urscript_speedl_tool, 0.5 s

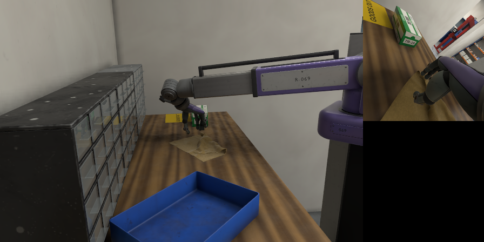R 40 377 1179, 6 100 3, 77 -7 64, 46, tips 15 15 122, 21 77 123, 4 76 123, -12 77 120, -28 80 107. Camera 423, -1 28 96, 100 3 0

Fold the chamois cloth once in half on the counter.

speedl(in_tool([0.000, 0.000, 0.000, 0.00, 0.00, 0.00]), a=5)
rq_move(143)
set_thumb([0.000, -0.001, -0.001])
set_index([0.000, -0.003, -0.001])
set_middle([0.000, -0.003, -0.002])
set_ring([0.000, -0.004, 0.000])
set_little([0.000, -0.004, 0.001])
